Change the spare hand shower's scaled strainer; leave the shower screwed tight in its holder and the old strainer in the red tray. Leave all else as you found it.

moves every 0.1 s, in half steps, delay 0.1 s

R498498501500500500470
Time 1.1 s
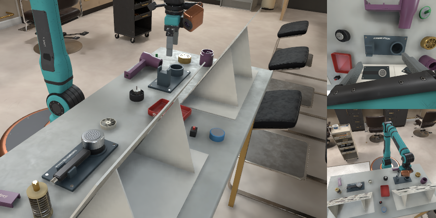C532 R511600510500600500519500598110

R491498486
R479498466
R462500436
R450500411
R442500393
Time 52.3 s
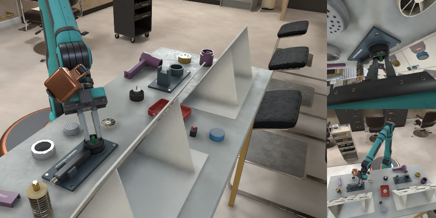C532 R458622403531567433591500542019

R496486502
R496470502
R491456513497502499540
R475454532497504499540
R454464558497504499540
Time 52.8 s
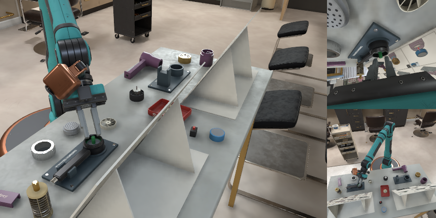C532 R458618404531567433591500541021

R434476580497504499529
R423488597496506497500
R419496604495506498500
R422508600495506498500
R428522590496506500500
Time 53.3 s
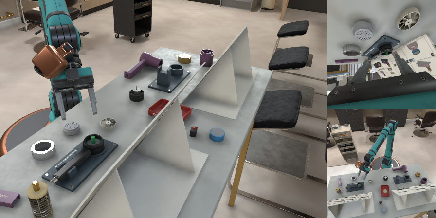C532 R445614420529565430593499538072

R443534570497506499500
R464538544
R482534522
R493522508500502500500
hold
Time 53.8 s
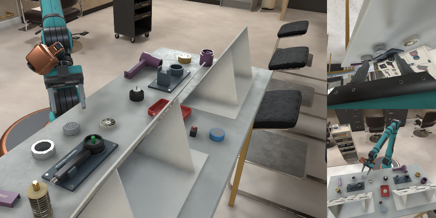C532 R435620434527563427594500535072

hold
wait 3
R497500499
hold
hold
R497498499
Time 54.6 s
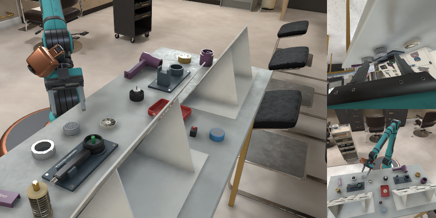C532 R434622434527563427594500534072

hold
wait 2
R503510488
R508522474
R513532463
R513532463
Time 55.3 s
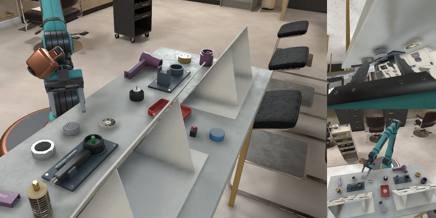C532 R435623432527563427594500534072

R510528466
R508522471
R505514482
R502506490
hold
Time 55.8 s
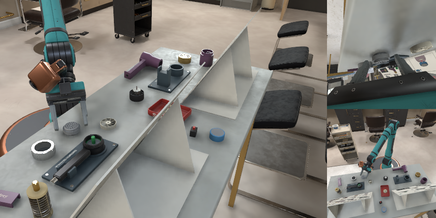C532 R437629425527563427594500534072

hold
hold
R499498503500500500460
R499498503500500500460
R499498503500500500460
R498498501500500500460
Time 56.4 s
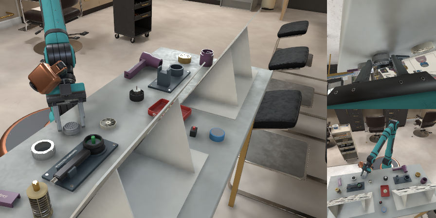C532 R438630425527563427594500534048

R498494501500500500490
R498478501500500500490
R500456500500498500490
R505430496
R515414484500496500500
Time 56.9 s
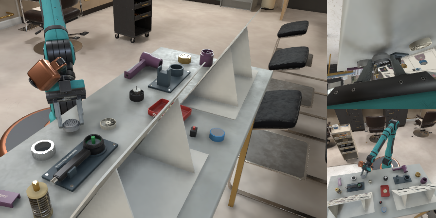C532 R438625425527563427594500535048

R534416464500494500500
R553428443500494500500
R573456425500492500500
R582478416
R577500421499494498500
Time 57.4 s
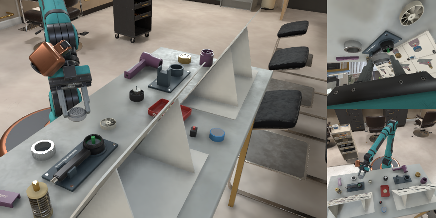C532 R447611414530564429592500539048

R564512434
R539522461497496499500
R518524482
R505516497
R499506503
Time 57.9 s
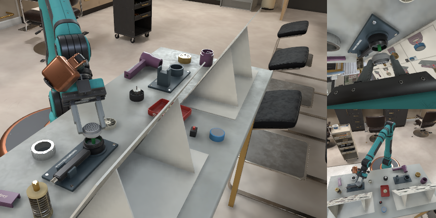C532 R458615403532563429591500541048

hold
hold
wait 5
R497502504
R497508504
R499512503
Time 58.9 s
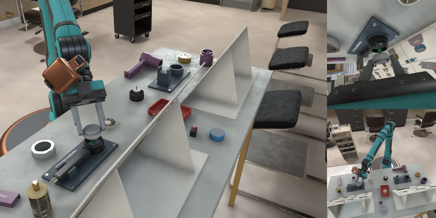C532 R458616403532563429591500541048

R499514503
R499514503
R499514503
R498512501
R498512501
